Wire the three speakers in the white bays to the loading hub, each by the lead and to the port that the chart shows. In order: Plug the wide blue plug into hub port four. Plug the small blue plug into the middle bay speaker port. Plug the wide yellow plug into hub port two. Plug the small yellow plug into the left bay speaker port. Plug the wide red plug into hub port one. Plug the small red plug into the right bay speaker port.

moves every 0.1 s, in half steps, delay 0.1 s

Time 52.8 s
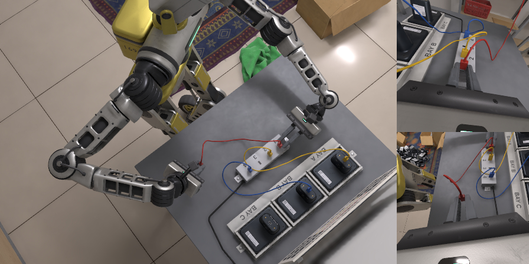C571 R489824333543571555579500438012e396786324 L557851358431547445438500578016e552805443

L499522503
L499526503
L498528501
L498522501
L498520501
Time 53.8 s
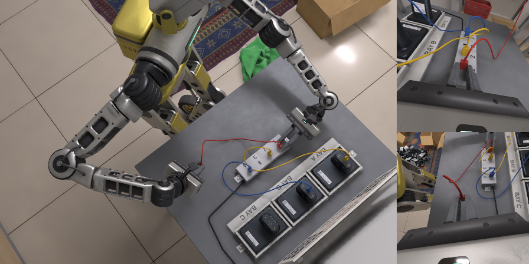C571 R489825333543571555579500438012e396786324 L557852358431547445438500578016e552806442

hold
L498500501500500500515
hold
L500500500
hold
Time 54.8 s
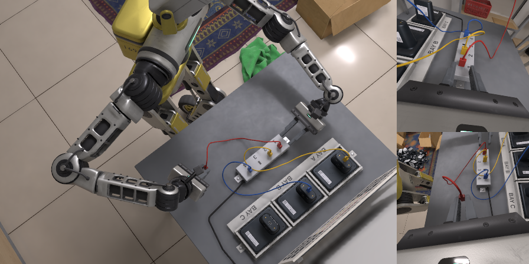C571 R496823327546571554576500435012e402783318 L563845364432550446438500578031e557803450

R581490430499514498500 L555428591512500485500
R584500428499514498500 L552428594513502483500
R582512427500514500500 L549430593515502482500
R582520427500516500500 L545434588515502484500
R579526430501516497500 L537448572510502488500
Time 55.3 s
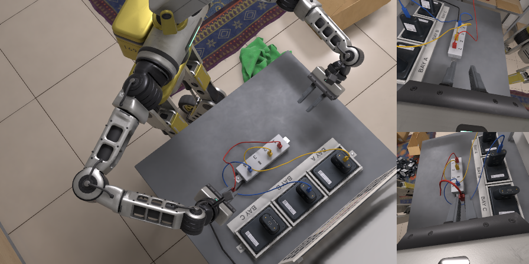C571 R518823308552570549568501427012e422773304 L576826389442567454438500578031e566791472

R571524438501514497500 L527464550507502491500
R556520450499510498500 L513482525
R540514464497508499500
R520508480 L500500500
hold
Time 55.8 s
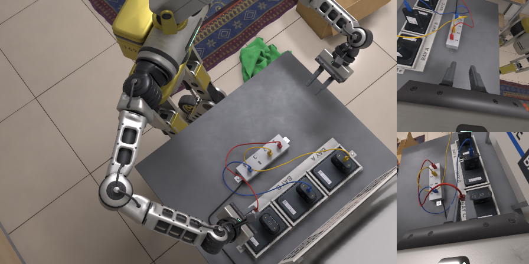C571 R531828297557569544562500421012e437769300 L580821395444570456439500579031e567788476

hold
hold
L500500500
R502502499
R514506493
R528512483
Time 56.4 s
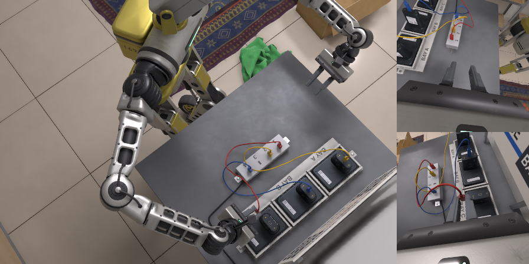C571 R532828296557569544561500421012e438769300 L580821395444570456439500579031e567788476

R538516475
R542516474
R537518478500500500500
R528520483
R516520490500500500500
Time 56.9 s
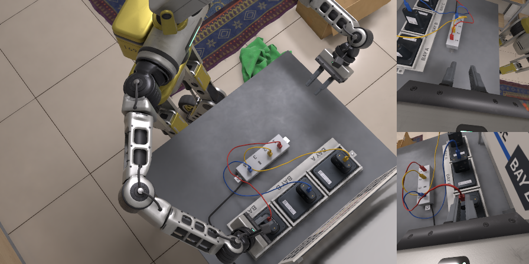C571 R542833290557569545562500422012e452770299 L580821395444570456439500579031e567788476

R505518496
R500514500
R500508500
R500508500
R500510500
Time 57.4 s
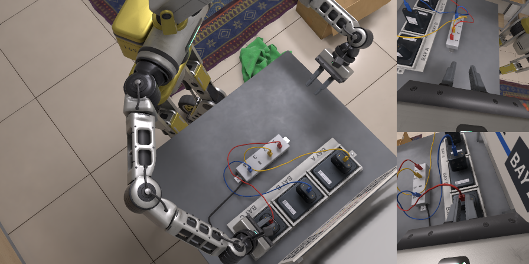C571 R542836290557569545562500421012e453772299 L580821395444570456439500579031e567788476

R500512500
R500516500
R500520500
R499524503
R498530501
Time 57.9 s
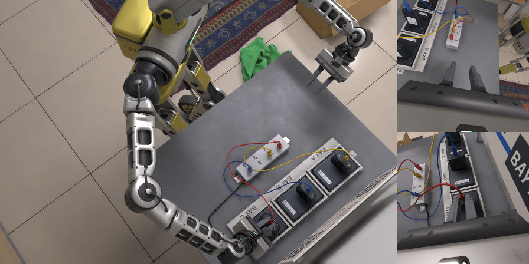C571 R542837290558568545562500421012e454773299 L580821396444570456439500579031e567788476

R500532500
R500526500
hold
R500518500
R500512500
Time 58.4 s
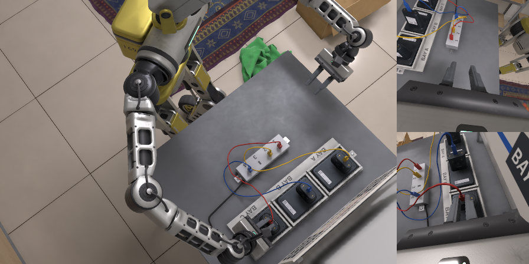C571 R542838290558568545562500421012e454773299 L580821396444570456439500579031e567788476

R500506500
R500500500e504490500 Le500502500
Le501496502
hold
hold
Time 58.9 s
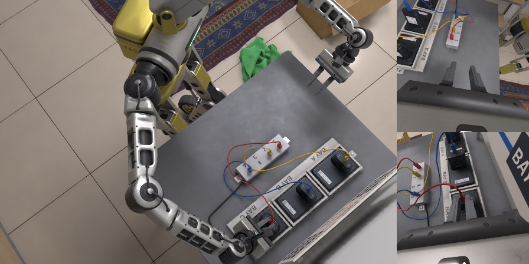C571 R542838290557569545562500421012e454772299 L580821395444570456439500579031e567787477

hold
R500500500500500500519
hold
hold
hold
R497496499
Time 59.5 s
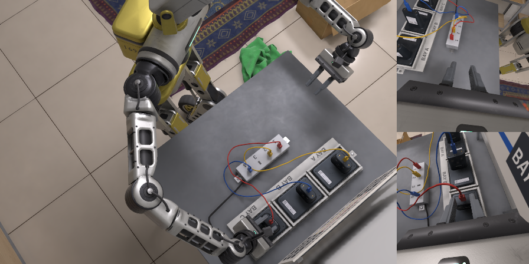C571 R542838290557569545562500421031e454771299 L580821395444570456439500579031e567787477

R488478492
R475458484
R453442481
R434438484
R423440492501500502500
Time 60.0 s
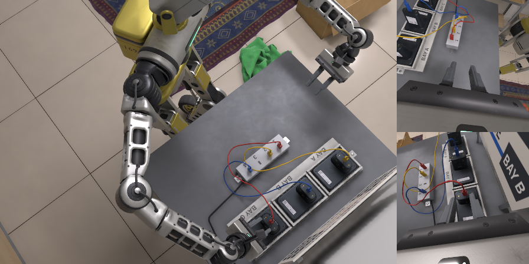C571 R533826286557569544562500421031e444769299 L580821395444570456439500579031e567787476

R418446498
R417448501499500503500
R419450500
R434460499
R451470501
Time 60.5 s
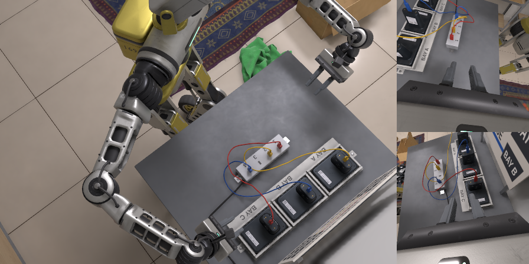C571 R512813285556570543561500421031e423772304 L580821395444570456439500579031e567787476

R475484501
hold
R500500500
hold
hold
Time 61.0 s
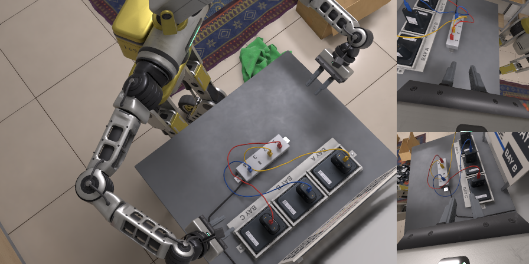C571 R509811286556570544562500421031e421773305 L580821395444570456439500579031e567787477

hold
hold
hold
hold
hold
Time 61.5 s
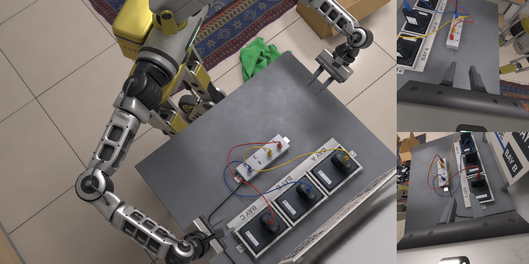C571 R509811286556570544562500421031e421773305 L580821395444570456439500579031e567787477

done
